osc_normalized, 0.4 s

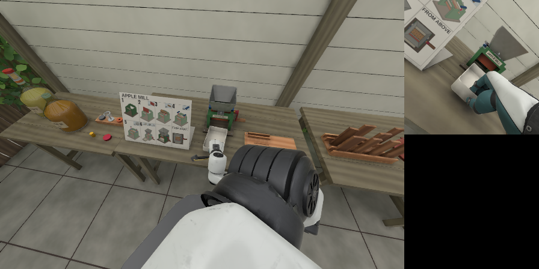R 262 -429 808, 15 -24 -96, 57 -77 28, 0, tips 15 41 123, 21 53 125, 3 51 124, -12 50 120, -28 49 109. Base. Head -50 51. Camera 42 -63 1495, 39 -48 -79, -77 -64 1

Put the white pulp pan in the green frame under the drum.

[0.023, -0.033, -0.012, -0.004, -0.007, -0.015, 1.00, 0.000, 0.000, 0.000, 0.000, 0.000, 0.000, 0.000, 0.000, 0.000, 0.000, 0.000, 0.000, 0.000, 0.000, 0.000, 0.000, 0.000, 0.000, 0.000, 0.000]
